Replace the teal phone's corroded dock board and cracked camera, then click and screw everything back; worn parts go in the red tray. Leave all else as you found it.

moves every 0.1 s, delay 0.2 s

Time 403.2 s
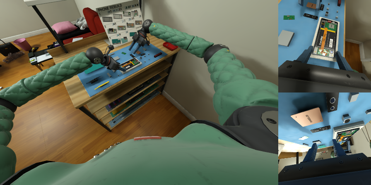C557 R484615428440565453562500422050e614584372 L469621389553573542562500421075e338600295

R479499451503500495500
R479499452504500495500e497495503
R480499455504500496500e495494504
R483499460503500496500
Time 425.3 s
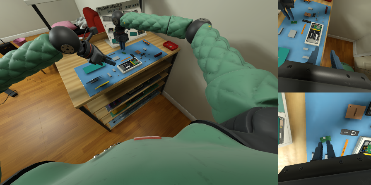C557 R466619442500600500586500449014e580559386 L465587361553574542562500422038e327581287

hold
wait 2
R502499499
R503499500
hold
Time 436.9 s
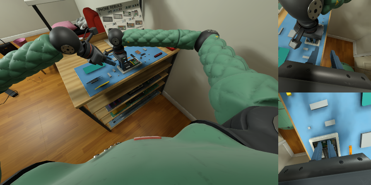C557 R470623389501600500438500578015e595570382 L464587361553574542562500422038e327581287

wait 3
R501493500e499496501
R502486500
R502481500500497500500
R504481501500493500500
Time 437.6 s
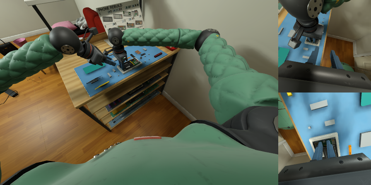C557 R470621389501600500438500578014e595569382 L464587361553574542562500422038e327581287

R507487505500486500500
R510494508500478500500
R513498510500471500500
R515498512500465500500
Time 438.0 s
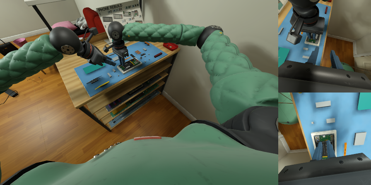C557 R471615390501600500426500568014e596565382 L464587361553574542562500422038e327581287

R515498513500463500500
R516498514500462500500
R516498513500463500500
R516498513500462500500e510496497
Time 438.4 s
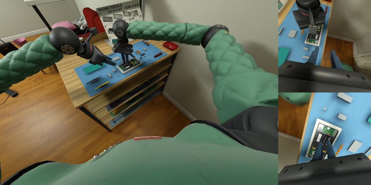C557 R477615396500600500402500522014e601564381 L464587361553574542562500422038e326581287

R515498513500462500500e510496497
R515497514500462500500e509498497
R515498514500462500500e508500497
R516498514500462500500e508499497
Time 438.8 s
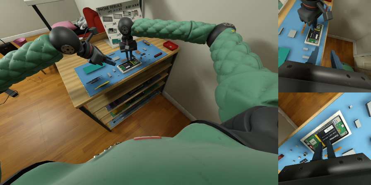C557 R484615402500600500406500466014e607561379 L464587361553574542562500422038e326581287

R515498513500463500500
R516498513500462500500
R516498513500462500500
R516498514500462500500
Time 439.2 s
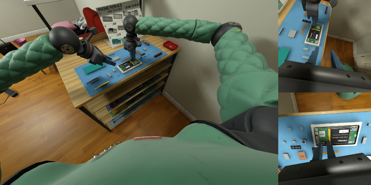C557 R490614408500600500439500421014e612560377 L464587361553574542562500422038e326581287

R515498513500462500500
R515498513500462500500
R515498513500462500500e505496498
R515498513500463500500
